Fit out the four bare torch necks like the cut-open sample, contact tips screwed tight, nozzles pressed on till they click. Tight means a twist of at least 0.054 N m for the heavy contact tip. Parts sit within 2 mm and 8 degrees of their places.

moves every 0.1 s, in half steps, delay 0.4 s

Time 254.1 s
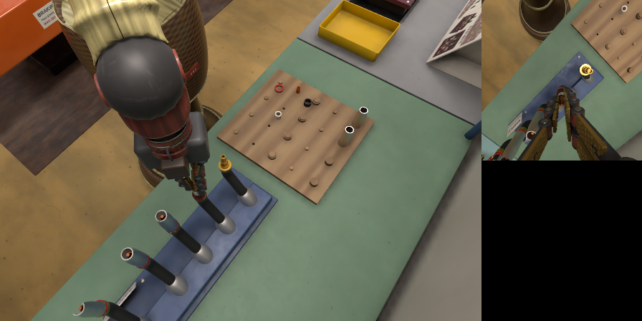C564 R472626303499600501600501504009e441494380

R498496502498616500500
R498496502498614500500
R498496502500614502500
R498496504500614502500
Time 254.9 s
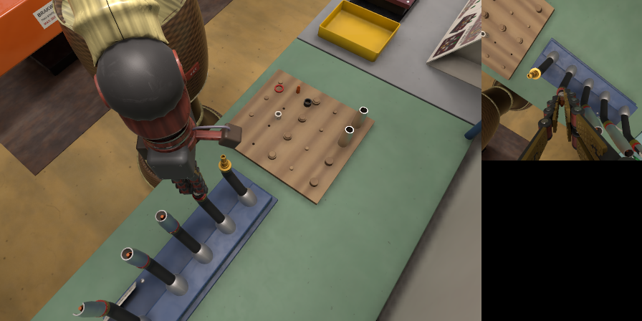C564 R472626302500600501492501400009e441494380

R500496504500530500509
hold
hold
hold
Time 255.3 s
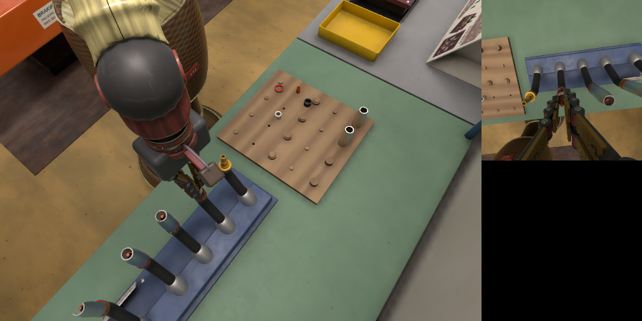C564 R472626302500600500429500430009e441494380

hold
R498496502
R498496502
R498496502500492500500
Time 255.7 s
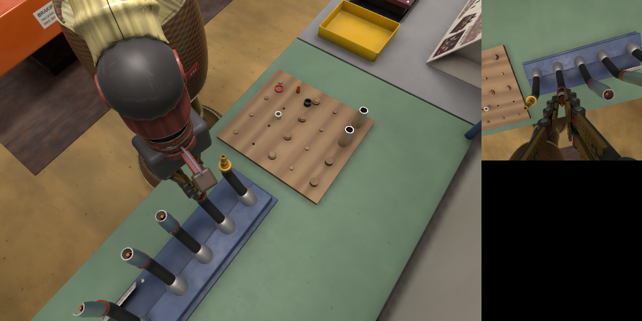C564 R472626302500600500423500436013e441494381

R498496504500454500500
R500496504500412500500
R500496504500390500500
R498496504500384500500
